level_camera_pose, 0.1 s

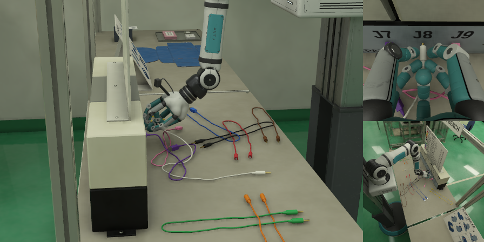R -101 653 1697, -76 65 -10, 44 62 65, 21, tips 0 -25 147, 23 -8 147, 6 6 144, 13 -17 93, -8 -4 145. Base. Camera 716, 0 35 94, 100 0 0
R475663674424565490544562565021t500500500i500500500m500500500r500500500l500500500 B500500500

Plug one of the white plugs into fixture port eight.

R474663674424565490544562565016m492492494l510506493
